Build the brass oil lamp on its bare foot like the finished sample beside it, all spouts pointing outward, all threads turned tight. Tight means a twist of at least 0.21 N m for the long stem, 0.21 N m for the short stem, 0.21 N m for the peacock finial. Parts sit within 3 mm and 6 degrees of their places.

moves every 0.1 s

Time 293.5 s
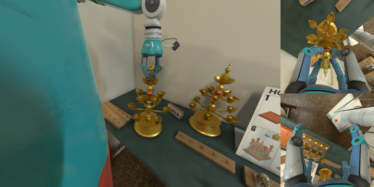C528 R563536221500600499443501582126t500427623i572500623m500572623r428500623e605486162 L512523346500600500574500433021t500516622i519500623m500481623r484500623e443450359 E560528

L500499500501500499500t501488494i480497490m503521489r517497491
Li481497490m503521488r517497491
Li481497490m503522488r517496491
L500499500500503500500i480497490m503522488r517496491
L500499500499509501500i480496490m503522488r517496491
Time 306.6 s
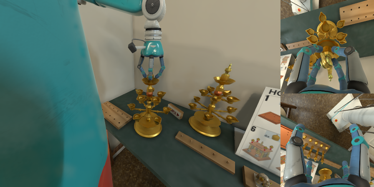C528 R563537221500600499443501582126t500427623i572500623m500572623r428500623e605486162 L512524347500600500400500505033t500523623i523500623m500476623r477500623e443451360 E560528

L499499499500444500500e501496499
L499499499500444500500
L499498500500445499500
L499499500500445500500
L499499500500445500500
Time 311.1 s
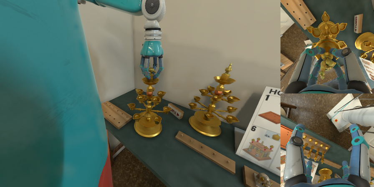C528 R563536221500600499443501582126t500427623i572500623m500572623r428500623e605486162 L512524346500600500559500581020t500516623i517500623m500483623r483500622e443451359 E560528

L500498499500554500500
L500498499500555500500
L500498499500553500500
L500498499500543500500
L500498499500531500500
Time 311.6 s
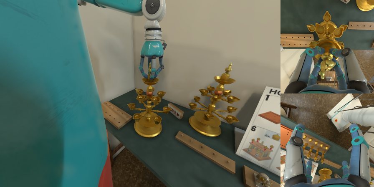C528 R563536221500600499443501582126t500427623i572500623m500572623r428500623e605486162 L512524346500600500600500508020t500516623i517500623m500483623r483500622e443452360 E560528

L500498499500517500500
hold
hold
L500498499500499499500t500490495i485500492m500515493r514500493
L500498499500496499500t500497499i494500498m500505498r505500498
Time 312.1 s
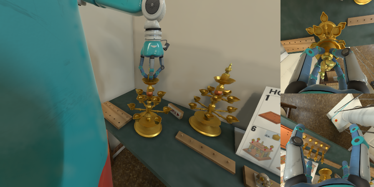C528 R563536221500600499443501582126t500427623i572500623m500572623r428500623e605486162 L512524346500600500600500494021t500516623i517500623m500482623r483500623e443452360 E560528

L500498499500489500500t500501500i501500500m500499500r499500500e500497500
L500498500500479500500t500502500i502500500m500498500r498500500
L500499499500464500500t500503500i503500500m500497500r497500500
L499499499500451500500t500504500i503500500m500497500r497500500
L499499500500446500500i503500500
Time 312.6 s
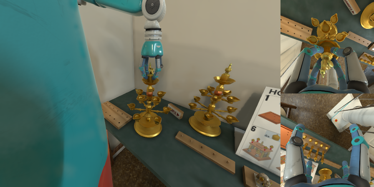C528 R563537221500600499443501582126t500427623i572500623m500572623r428500623e605486162 L512524346500600500584500554029t500521623i521500624m500478623r479500623e443452360 E560528

L499499500500445500500i502500499m500499499
L499499499500445500500e500497500
L499499499500445500500t500501500i502500500r499500500
L500498500500445500500i501500500m500499500
L499499500500445500500t500501500
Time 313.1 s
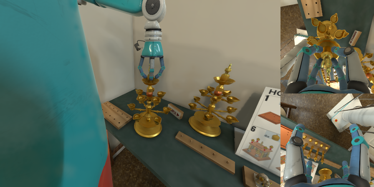C528 R563537221500600499443501582126t500427623i572500623m500572623r428500623e604486162 L512525346500600500496500600032t500522623i523500623m500477623r477500623e443451360 E560528

L499499500500445500500
L499499500500445500500
L500499499500445499500
L500499499500445499500e500497499
L499498500500445500500
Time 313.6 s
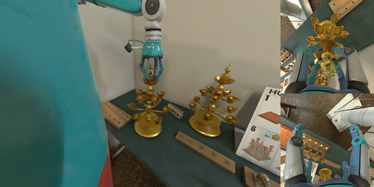C528 R563536221500600499443501582126t500427623i572500623m500572623r428500623e605486162 L512524346500600500412500547032t500523623i523500623m500477623r477500623e443451359 E560528

L499498500500445500500
L499499500500445500500
L499499500500445500500
L500499499500446500500
L500499499500445500500e501497500
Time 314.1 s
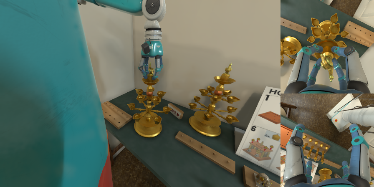C528 R563536221500600499443501582126t500427623i572500623m500572623r428500623e605486162 L512524346500600500415500448032t500523623i523500623m500477623r477500623e443451360 E560528

L499498500500445499500
L499498500500445499500
L499499499500445500500
L500499499500445500500
L500499500500445500500
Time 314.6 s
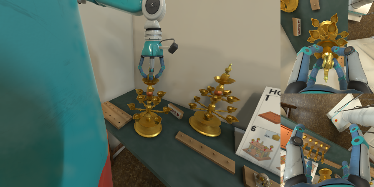C528 R563536221500600499443501582126t500427623i572500623m500572623r428500623e605486162 L512524346500600500502500400032t500523623i523500623m500477623r477500623e443451359 E560528

L499499500500445500500
L499499499500445500500e499497500
L499498499500448499500
L500498500500457499500
L499499500500469500500
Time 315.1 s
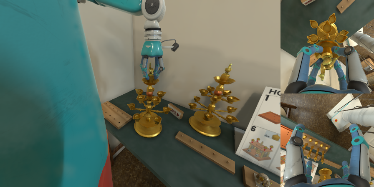C528 R563537221500600499443501582126t500427623i572500623m500572623r428500623e605486162 L512524346500600500577500436032t500523623i523500623m500477623r477500623e443450359 E560528

L499499500500483500500
hold
hold
L499499499500501500500t500496500i496500500m500503500r504500500
L499499499500502500500t500495500i495500500m500504500r505500500
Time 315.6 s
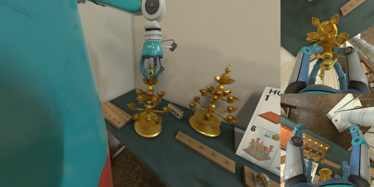C528 R563537221500600499443501582126t500427623i572500623m500572623r428500623e605486162 L512524346500600500585500448030t500521623i522500623m500478623r479500623e443450359 E560528

L499499500500505500500
L500498500500510500500t500495500i495500500m500504500r505500500
L500498500500518500500t500499500i495500500m500504500r501500500
L499499500500528500500i499500500m500501500
L499499500500541500500t500495497i492500496m500508496r510500495
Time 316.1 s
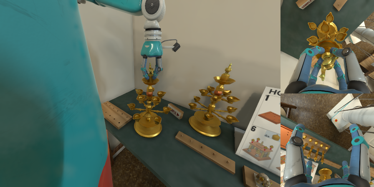C528 R563537221500600499443501582126t500427623i572500623m500572623r428500623e605486162 L512524346500600500562500421024t500518623i518500624m500481623r481500624e443451359 E560528

L499499499500552500500t500489495i485500492m500514493r517500492
L499499499500557500500e500499500
L499498500500558500500r515500493
L499498500500558500500
L500498500500558500500
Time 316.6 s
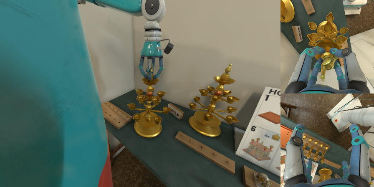C528 R563537221500600499443501582126t500427623i572500623m500572623r428500623e605486162 L512525346500600499460499408021t500517623i517500623m500482622r482500623e443451359 E560528

L500498500500559500500
L500498500500559499500e501497499
L500498500500558499500t500489495i485500492m500514494r516500492
L500498500501558500500t500488493i483500490m500516492r518500490
L500498500501558500500t500486493i481500489m500517491r520500489
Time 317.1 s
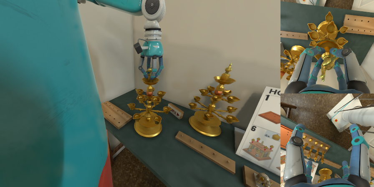C528 R563536221500600499443501582126t500427623i572500623m500572623r428500623e605486162 L512524346500600500400500494021t500517623i517500623m500483622r483500623e443450359 E560528

L500498500500558500500
L500498500500559500500
L501498500500559500500t500487493
L501498500500558500500
L500498500500558499500e501498499
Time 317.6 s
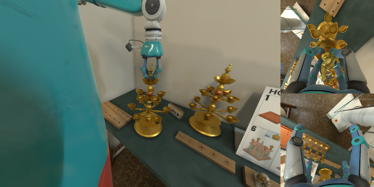C528 R563536221500600499443501582126t500427623i572500623m500572623r428500623e605486162 L512524346499600500441500580020t500517623i517500623m500483622r483500623e443452360 E560528

L500498500500558499500
L501498500500558500500
L501498499500559500500
L500498499500559500500
L500498499500558500500
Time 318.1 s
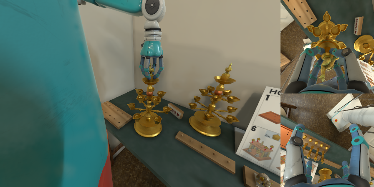C528 R563536221500600499443501582126t500427623i572500623m500572623r428500623e605486162 L512524346500600500555500584020t500516623i517500623m500483622r483500623e443451359 E560528

L500498499500558500500t500489495i484501492m500515493r517501492e501498500
L500498499500558500500t500491496i487501494m499512495r514501494
L500498499500556499500i487501494r514501494
L500498499500546500500i487501493m499512494r514501493
L500499499500532500500i486501493r514501493
